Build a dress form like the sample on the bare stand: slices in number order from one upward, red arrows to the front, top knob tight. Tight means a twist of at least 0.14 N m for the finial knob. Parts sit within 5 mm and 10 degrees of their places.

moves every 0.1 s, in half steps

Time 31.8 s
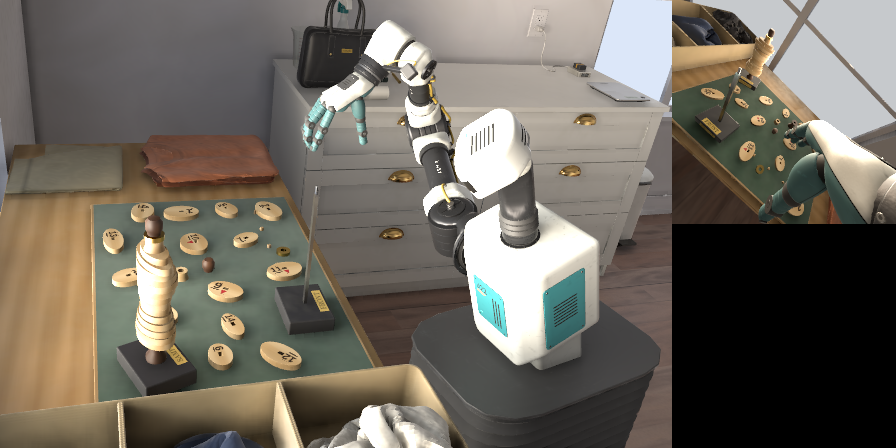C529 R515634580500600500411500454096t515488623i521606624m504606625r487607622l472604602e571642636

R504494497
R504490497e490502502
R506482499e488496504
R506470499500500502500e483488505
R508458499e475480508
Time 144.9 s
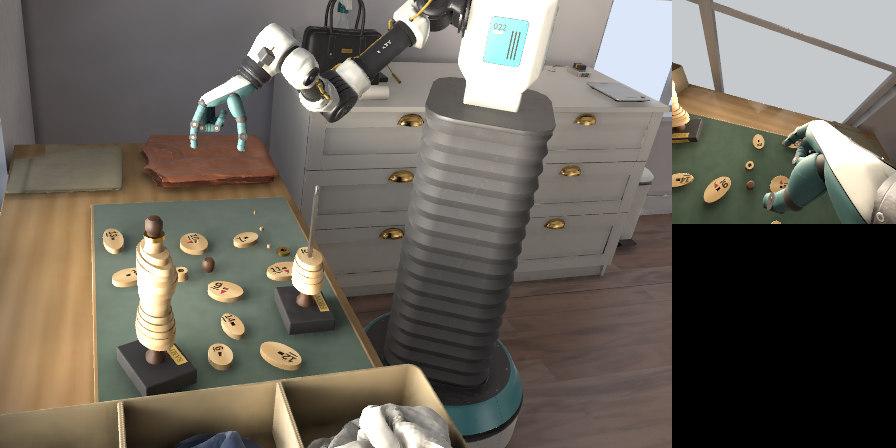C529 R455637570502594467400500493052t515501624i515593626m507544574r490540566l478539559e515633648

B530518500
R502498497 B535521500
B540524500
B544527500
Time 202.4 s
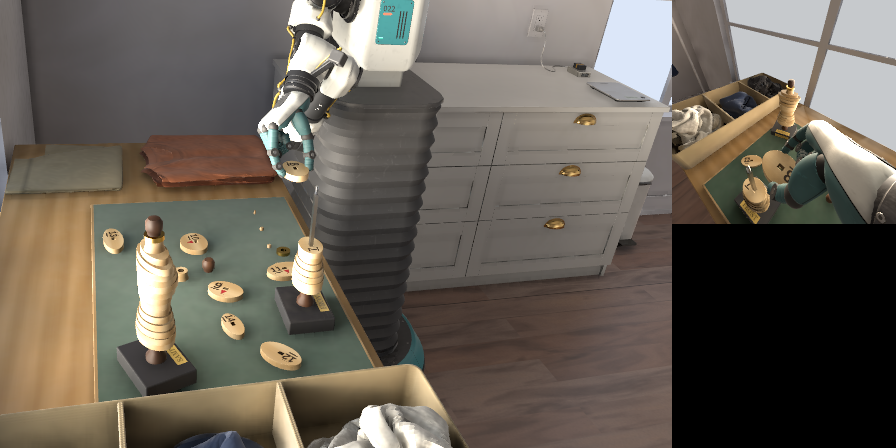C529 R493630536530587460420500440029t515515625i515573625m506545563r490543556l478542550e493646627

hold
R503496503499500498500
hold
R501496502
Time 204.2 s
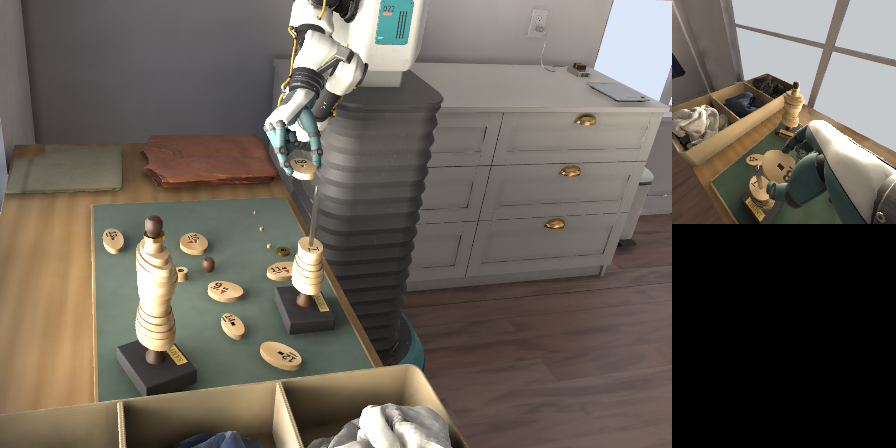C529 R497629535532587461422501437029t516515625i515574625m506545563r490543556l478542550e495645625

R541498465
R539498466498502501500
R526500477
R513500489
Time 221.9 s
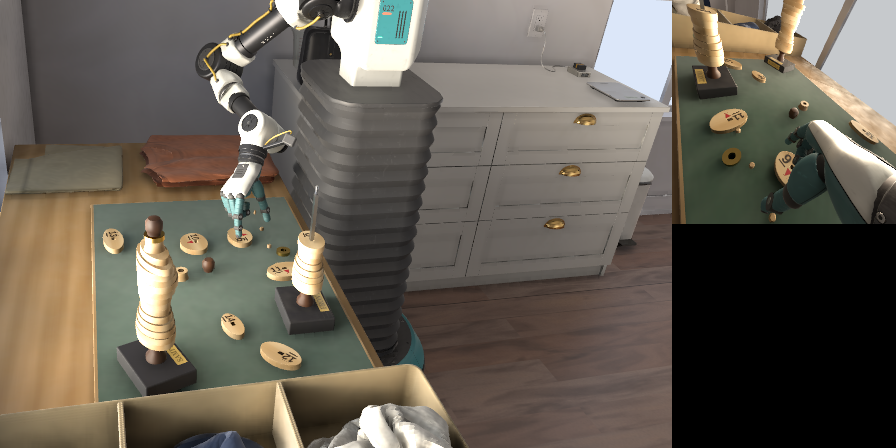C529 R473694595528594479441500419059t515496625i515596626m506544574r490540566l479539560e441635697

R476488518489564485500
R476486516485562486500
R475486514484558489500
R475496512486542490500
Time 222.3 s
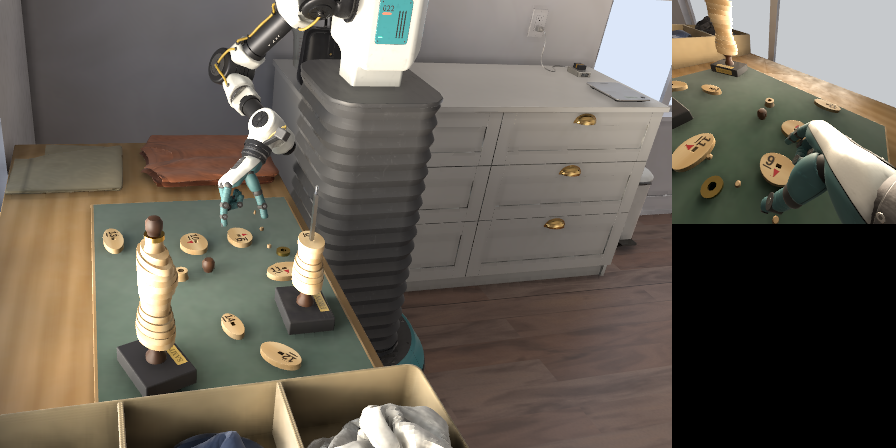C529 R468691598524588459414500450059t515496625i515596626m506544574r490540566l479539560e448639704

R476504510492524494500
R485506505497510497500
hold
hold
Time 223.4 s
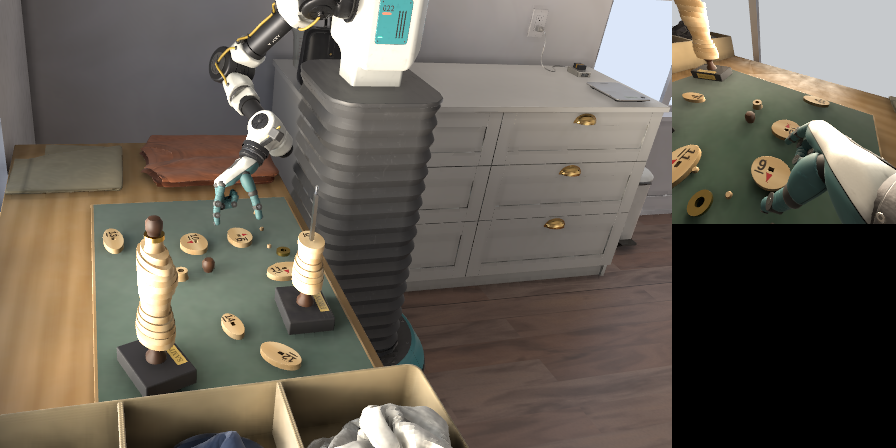C529 R465692599522587455410500456059t515496625i515596626m506544574r490540566l479539560e448638706

hold
hold
hold
R507508489t500503500i501496500
R511518482
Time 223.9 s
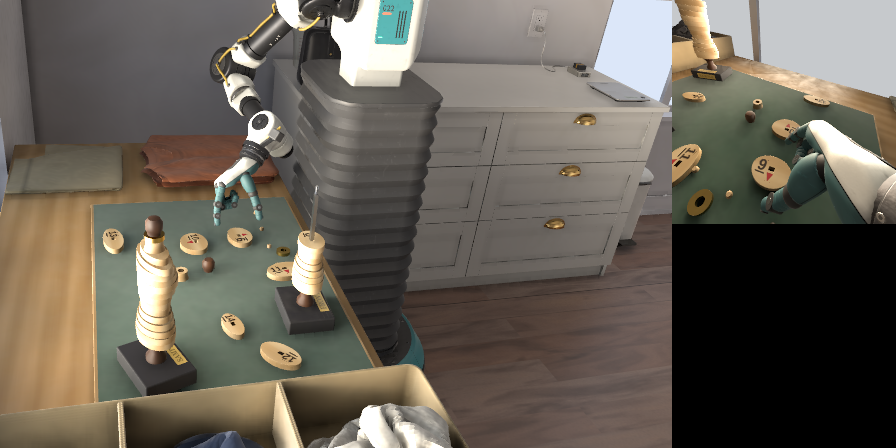C529 R465693599522587455410500456058t515497625i515595626m506544574r490540566l479539560e450639706

R512528479i500496500
R511530484500498500500t500503500i500496500
R507528489i500496500
R504522494t500503500i500496500
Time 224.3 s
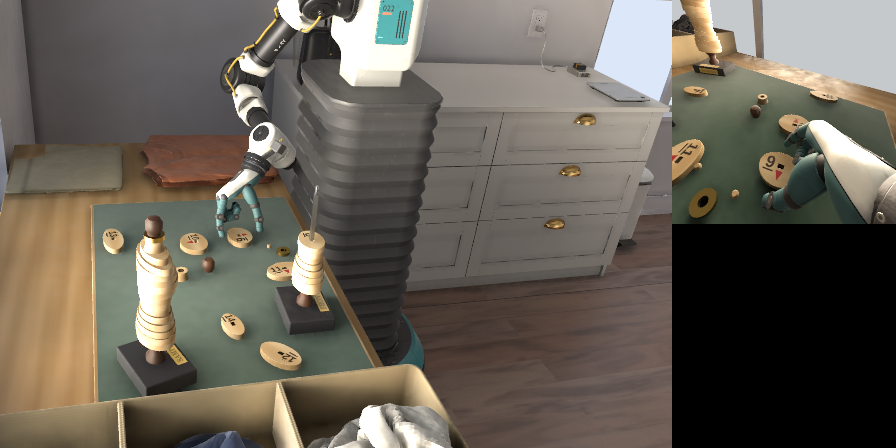C529 R467698596522586455410500456052t516500625i515590626m506544574r490540566l479539560e456645704

R502514499i500496500
Rt500502500i500496500
R502500499t500502500i500496500
Ri500496500
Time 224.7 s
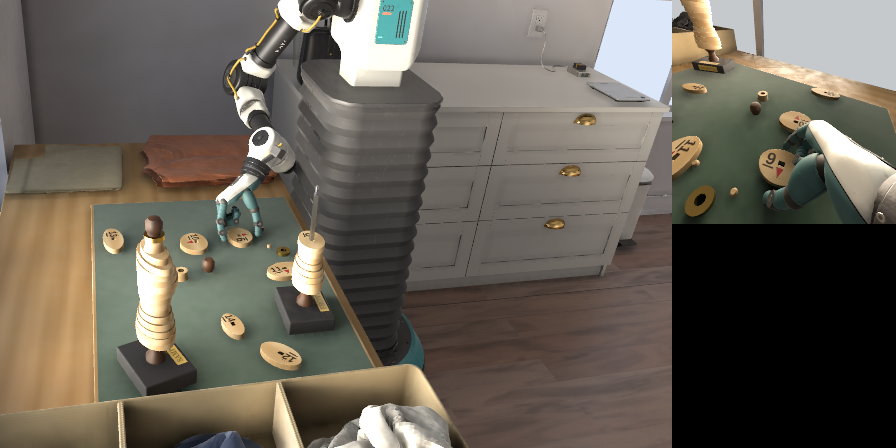C529 R467701595522586455411500455045t516504625i515584626m506544574r490540566l479539560e458646704

Rt500502500i500496500
Ri500496500
Rt500502500i500496500
Rt500502500i500495500
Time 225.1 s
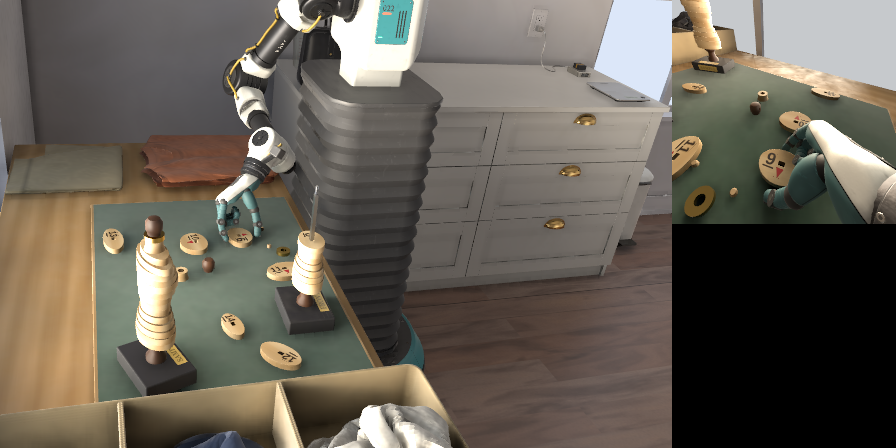C529 R466701595522586455411500455041t516505625i515580626m506544574r490540566l479539560e457646704

Ri500495500
Rt500502500i500495500
Rt500503500i500494500
Ri500494500
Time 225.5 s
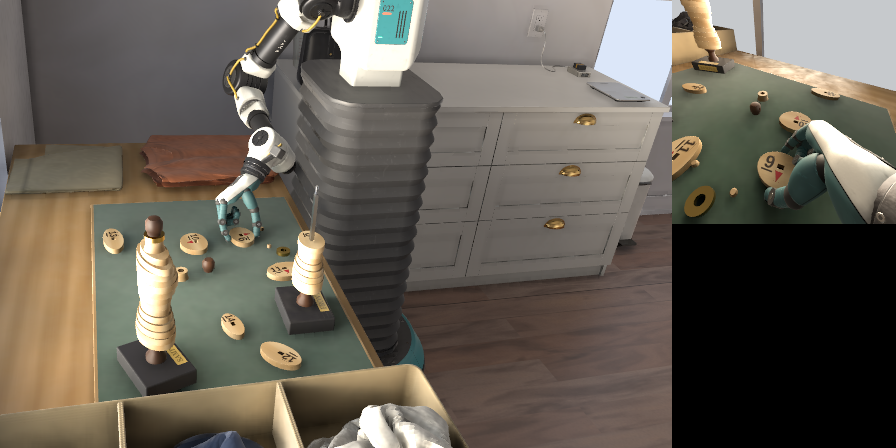C529 R466701595522586455411500455037t516507625i515575626m506544574r490540566l479539560e457646704

Rt500503500i500499500
Rt500507500i501490498m500500499r500500499l500500499
Rt501518498i502481495m500500497r500500497l501500497
Rt501526497i503473492
Ri503475493m500500497r500500497
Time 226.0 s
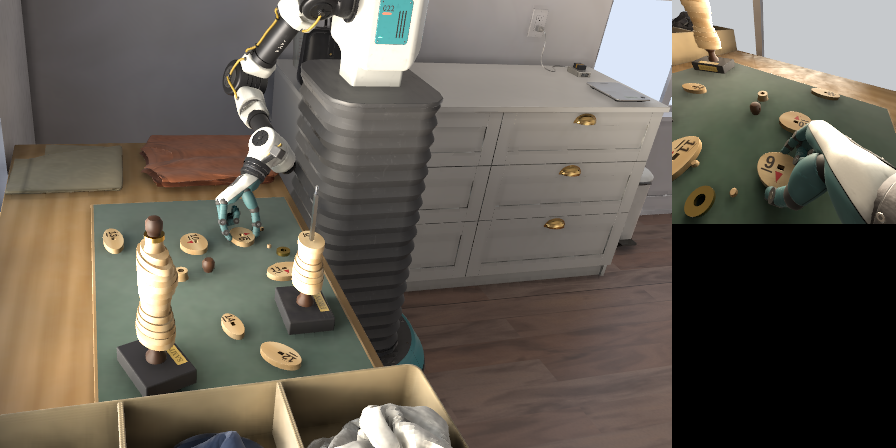C529 R466701595522586455411500455034t515509625i515572625m506544572r490540564l479539558e457646704

Rt501528496i503473492m500500497r500500497l501500498
Rm500500497l501500498
R504488499m500500497r500500497l500500498
R505472496m500500497r500500497l500500498
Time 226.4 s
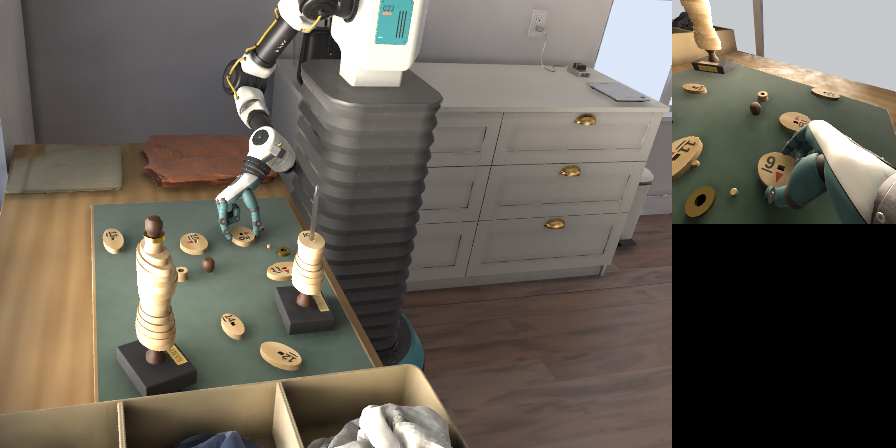C529 R467700595522586455411500455034t515509625i514571625m506544568r490540560l479539555e457645704

R511446488500502500500
R519422475500504500500m500500497r500501498l500501498
R529404455500506500500
R543400438501506502500
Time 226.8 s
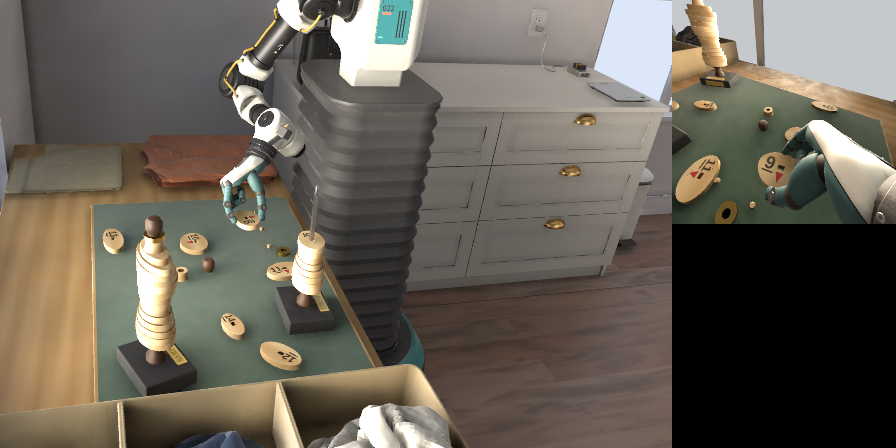C529 R470685589521586454409500458034t515509625i514571625m506544564r491541558l479540553e456646700

R551402424500508500500m500501498r499501499l500501498
R556404421500508500500
R556406419500508500500
R556406421501506502500r500501499l500501499
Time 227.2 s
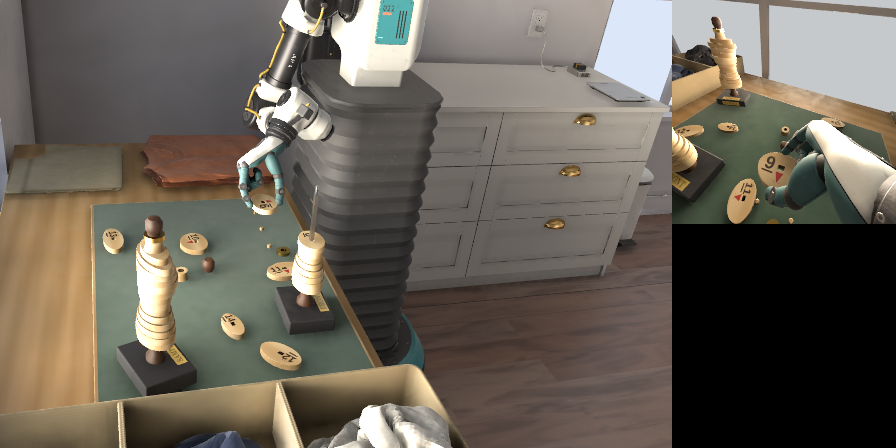C529 R479667574519586453407500463034t515509625i514571625m506545563r490541557l478541551e473658680

R556406419500506500500
R556404419500506500500
R556402419500508500500
R556404421500508500500
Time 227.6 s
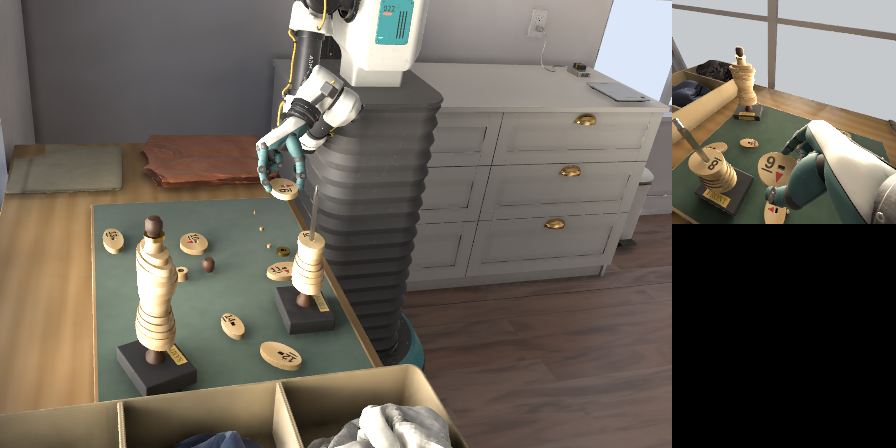C529 R489649557516587453406500467034t515509625i514571625m506545563r490542556l478542551e495659653

R555404423500506500500
R554408426498506501500
R546416435498506501500
R538436448
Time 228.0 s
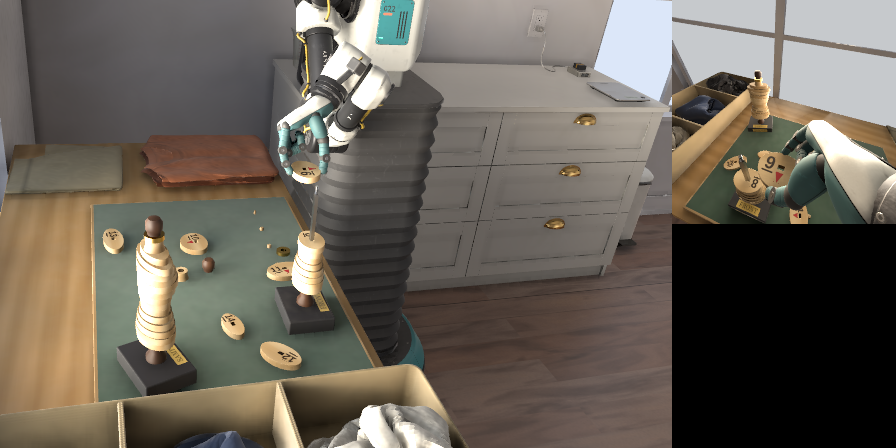C529 R497634544514587452404500471034t515509625i514571625m506545563r490542556l478542551e511648631

R525458467
R512478486
hold
hold
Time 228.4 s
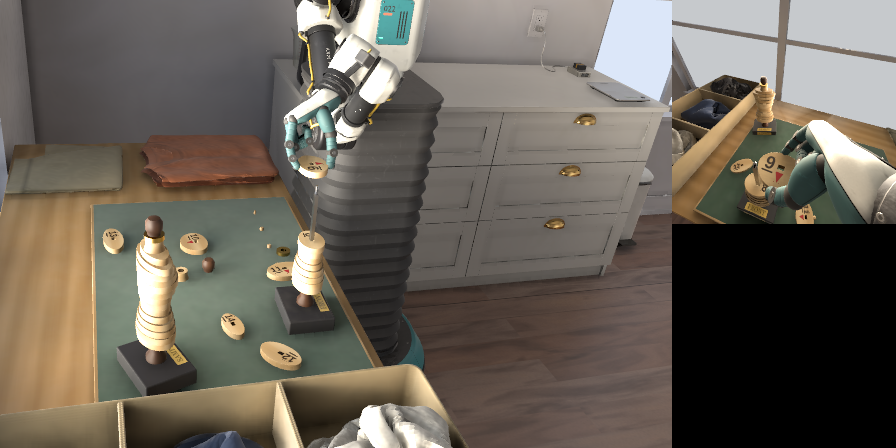C529 R500629539514587452404500472034t515509625i514571625m506545563r490542556l478542551e515644626

hold
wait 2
Rt500528495r500501499
R501496504
R500496506
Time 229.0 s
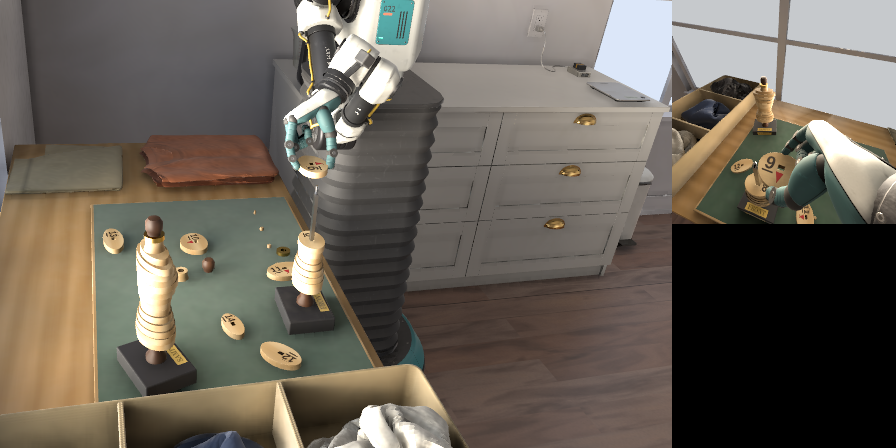C529 R500629539514586452404500471034t514509624i514571625m506545563r490543556l478542550e515644626

hold
hold
hold
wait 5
R509496482500502500500
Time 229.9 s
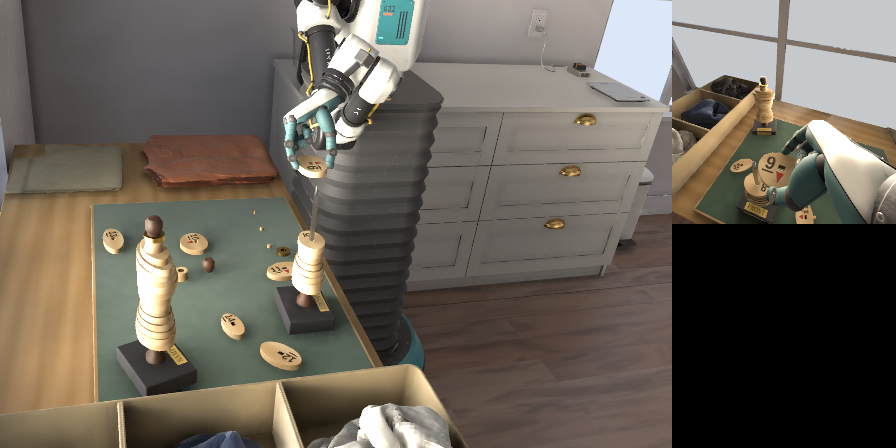C529 R500629539514586452404500471034t514509624i514571625m506545563r490543555l478542550e515644626

R515496462
R521496447500502500500
R519498450
R515498463
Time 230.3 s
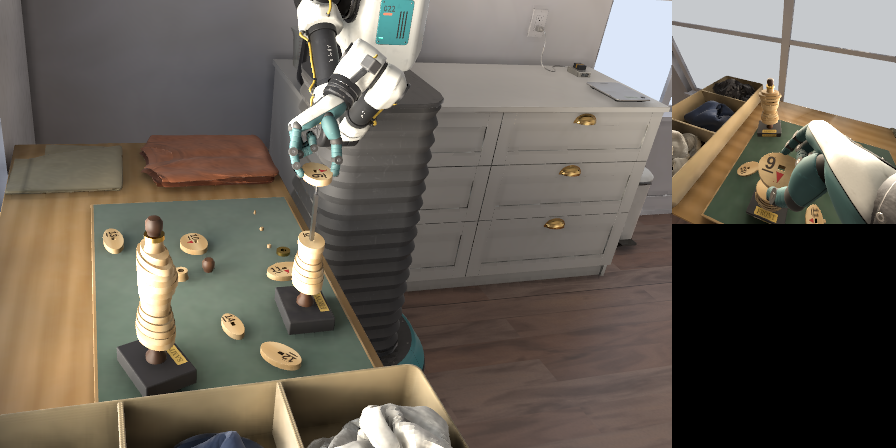C529 R502629532513587452404500473034t514509624i514571625m506545563r490543555l478542550e517639621

R509498482t503527496
R505500496
hold
R501500504
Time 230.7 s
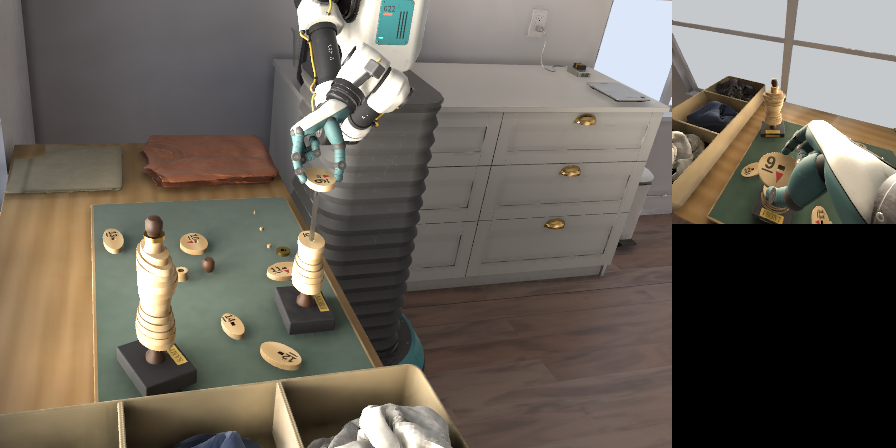C529 R504630527514587452404500473034t515509624i514571625m506545563r490543555l478542550e517638620

hold
hold
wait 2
R501498502
R501502502
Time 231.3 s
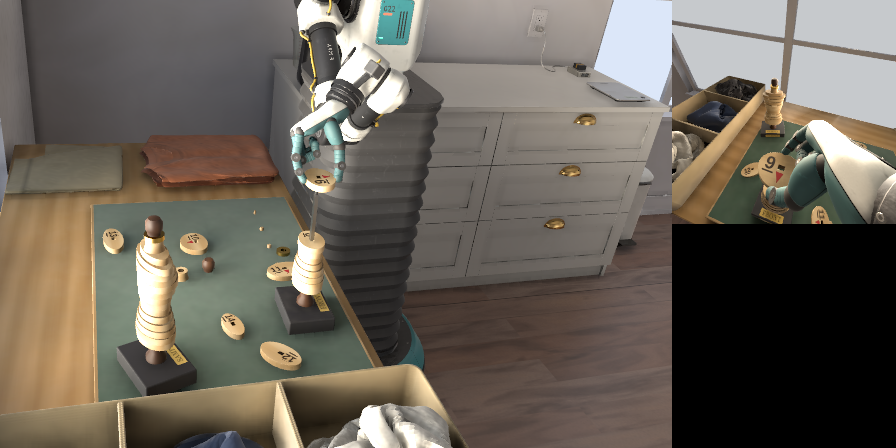C529 R504630527514587452404500473034t515509624i514571625m506545563r490543555l478542550e517638620

hold
R501502504
R501502504
R501502504
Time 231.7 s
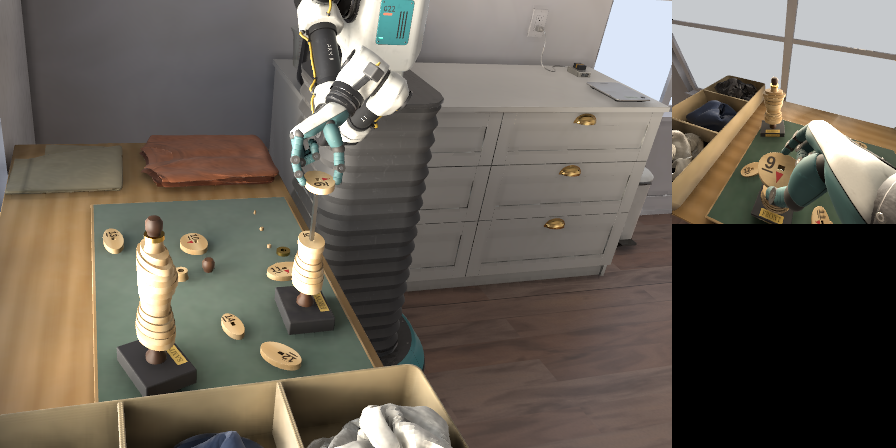C529 R503631528514587452404500473034t515509624i514571625m506545563r490543555l478542550e517639621

R501502502
R503504501
R501508502
R501508504
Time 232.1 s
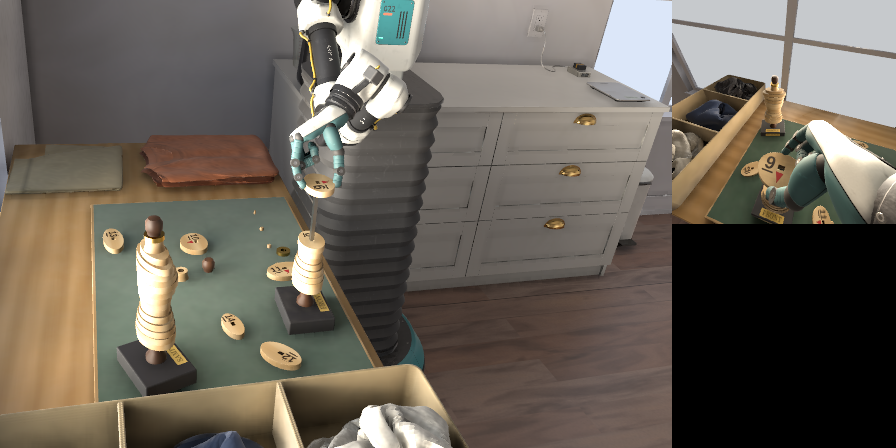C529 R503633527514587452404500473034t515509624i514571625m506545563r490543555l478542550e516640621

hold
hold
hold
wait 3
R503500503
